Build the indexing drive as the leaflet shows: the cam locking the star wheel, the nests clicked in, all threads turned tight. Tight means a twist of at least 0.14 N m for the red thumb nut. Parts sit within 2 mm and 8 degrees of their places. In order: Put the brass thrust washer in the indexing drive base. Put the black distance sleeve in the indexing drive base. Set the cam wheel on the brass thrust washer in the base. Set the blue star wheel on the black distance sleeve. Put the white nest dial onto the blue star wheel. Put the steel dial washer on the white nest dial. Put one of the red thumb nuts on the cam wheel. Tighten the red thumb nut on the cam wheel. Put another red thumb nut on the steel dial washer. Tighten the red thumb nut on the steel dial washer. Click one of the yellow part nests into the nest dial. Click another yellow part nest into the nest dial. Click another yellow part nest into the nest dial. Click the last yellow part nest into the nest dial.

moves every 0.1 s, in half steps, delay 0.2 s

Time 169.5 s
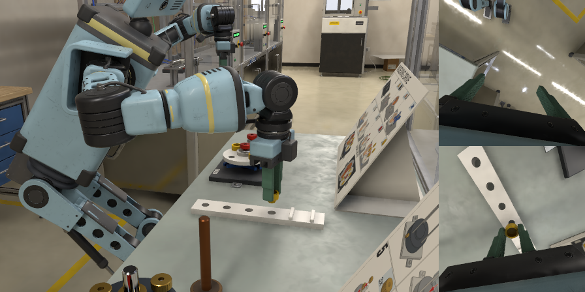C518 R531588446500600500551500586026e455543433 L508560646500600500494500600110e467520710

R478458573498474501500
R472484588501470502500
R470496593501468502500
R470500593502468499500
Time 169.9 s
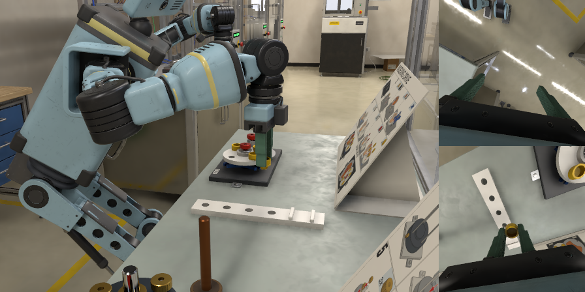C518 R526576461500600499535500594026e457541434 L508560646500600500494500600110e467520710

R471502597502468499500
R471502597501468502500e532496509
R472502594501468502500
R471500592502468501500
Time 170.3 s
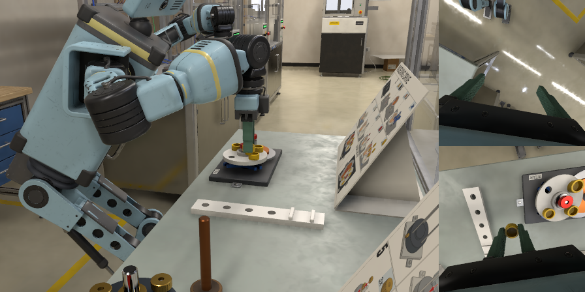C518 R521576479500600500514500599026e460542435 L508560646500600500494500600110e467520710

R470502588502470501500
R474504579500474500500
R485512555500482500500
R492518528501490502500
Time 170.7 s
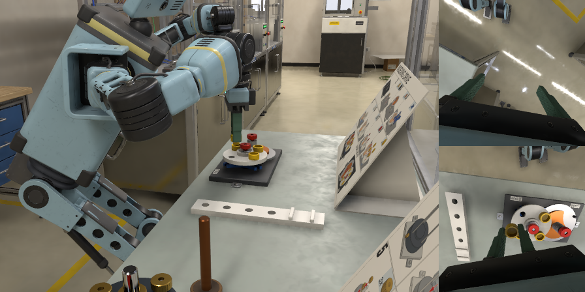C518 R514576501500600500489500599026e472542440 L508560646500600500494500600110e467520710

R497514509
hold
hold
hold
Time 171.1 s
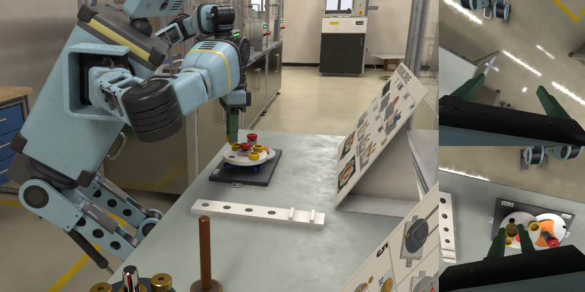C518 R513579505499600500484500599026e474543441 L508560646500600500494500600110e467520710

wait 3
R500516500
R498532501
R498538501
R500534500502500499500
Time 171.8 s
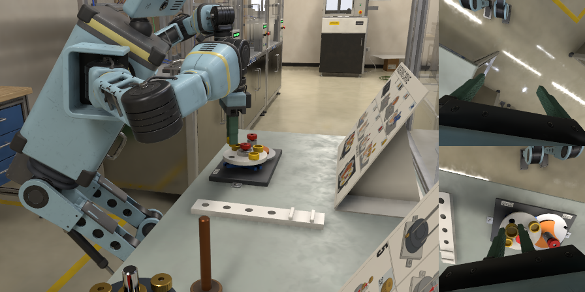C518 R513581505499600500484500599026e474543441 L508560646500600500494500600110e467520710

R500528500
R498520501
R500518500
R500518500
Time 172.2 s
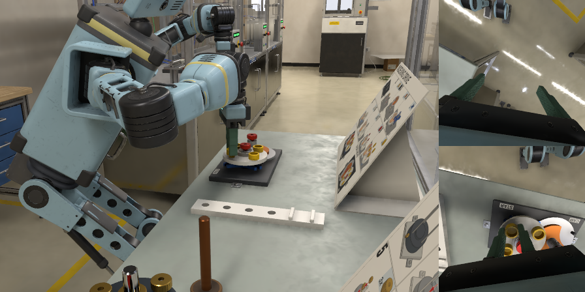C518 R513588505499600501484499599026e472546440 L508560646500600500494500600110e467520710

R500512500
hold
R500504500
R500500500
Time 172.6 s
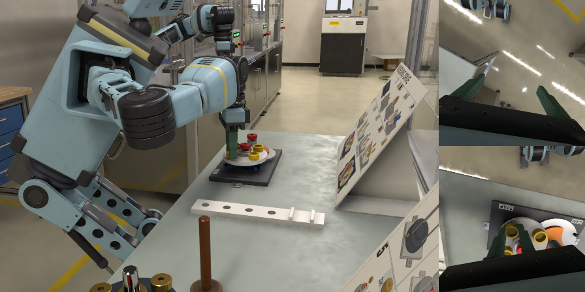C518 R513590505500600501484499599026e472546440 L508560646500600500494500600110e467520710

R500494500
R500492500
R500492500
hold
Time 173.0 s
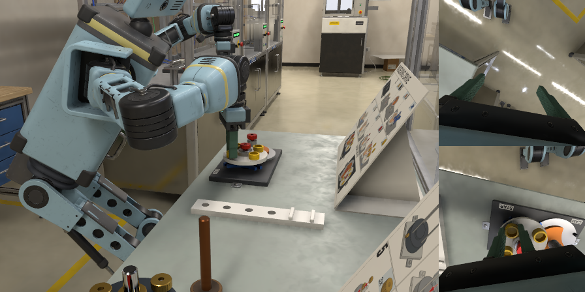C518 R513589505499600501484499599026e473546440 L509560646500600500494500600110e467520710

hold
hold
R500494500499500498512
hold
hold
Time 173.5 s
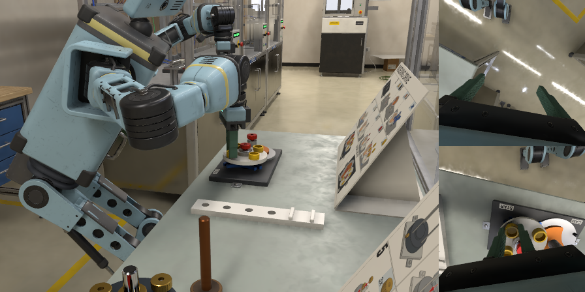C518 R513589505499600500484499599026e473546440 L509560646500600500494500600110e467520710

hold
hold
hold
R500482500
R499460498
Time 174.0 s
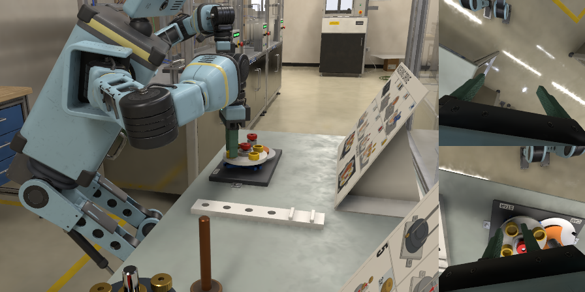C518 R513588505500600500484500599038e473546440 L508560646500600500494500600110e467520710

R500434492500502500500e502474501
R497420478500508500532e493468496
R495428449500518500500
R493446423500526500500
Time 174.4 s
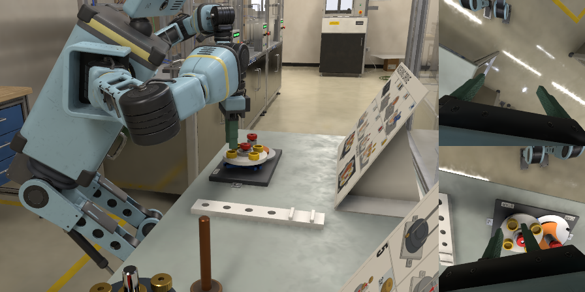C518 R513580504500600500485500599038e473543440 L508560646500600500494500600110e467520710

R493460408500530500500
R492468404498532501500
R492472404498532501500
R493472408500530500500
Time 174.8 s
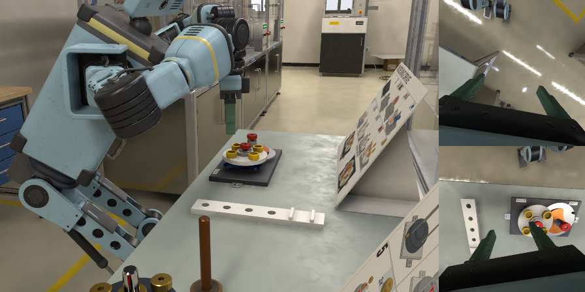C518 R511567489500600501502499600070e462539436 L508560646500600500494500600110e467520710

R493480429500524500500
R496486453498516501500
R499494477498508501500
R500498494
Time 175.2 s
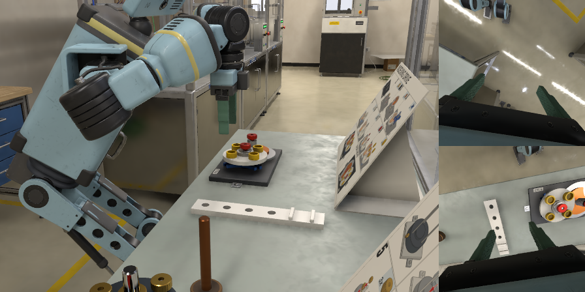C518 R510561470500600501524499597070e450538432 L508560646500600500494500600110e467520710

hold
hold
hold
hold
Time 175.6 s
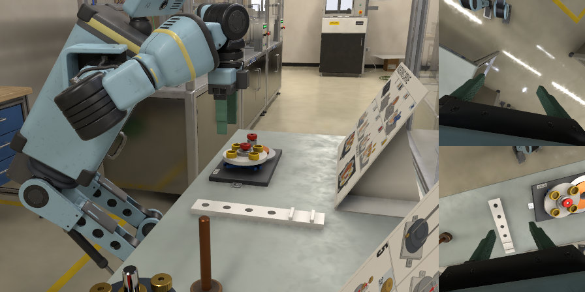C518 R509560467500600500528500596070e449538432 L508560646500600500494500600110e467520710

hold
hold
hold
hold
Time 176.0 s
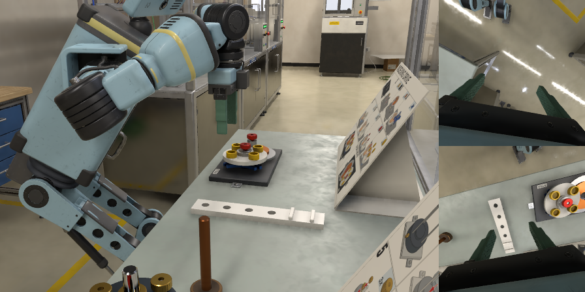C518 R509560467500600500528500596070e449538432 L508560646500600500494500600110e467520710

hold
hold
hold
hold
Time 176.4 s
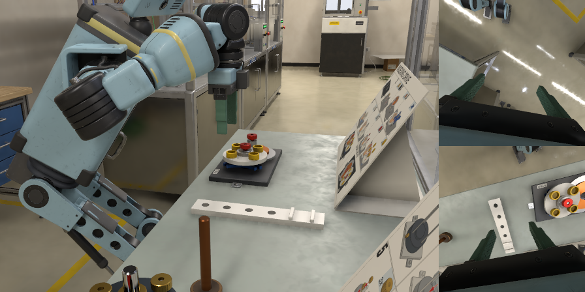C518 R509560467500600500528500596070e449538432 L508560646500600500494500600110e467520710

done
